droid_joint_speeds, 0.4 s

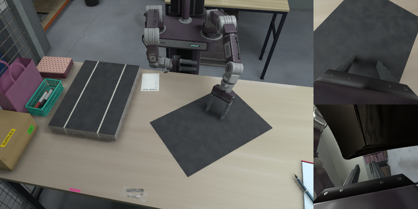R joints -10 77 126 99 94 -112, 276 110 768, 0 100 0, -2 0 -100, 44. L joints 14 58 60 24 46 -59, 639 255 778, 37 -21 -91, -51 -86 0, 80. Torso joints 513. Camera 1551 172 1891, -63 -16 -76, -20 98 -4

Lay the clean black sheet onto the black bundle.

[0.00, 0.00, 0.00, 0.00, 0.00, 0.00, 0.60, 0.31, -0.37, 0.78, 0.27, -0.25, -0.61, 0.28, 0.000]
